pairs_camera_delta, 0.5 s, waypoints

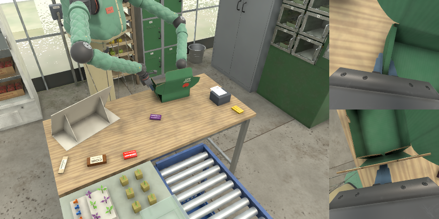R -93 -159 1846, 38 61 70, 38 58 -72, 0. L 173 -162 1958, 19 96 20, -93 24 -29, 9. Base. Camera 1135, 0 -78 -63

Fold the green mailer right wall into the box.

R: position x=+36 y=-15 z=+6 rotation rx=+8.2 ry=+15.0 rz=+21.8 grip=+35 | L: position x=-2 y=+9 z=+8 rotation rx=-1.2 ry=-0.1 rz=-0.2 grip=-2 | base forward=+0 left=+0 turn_left=+0.0
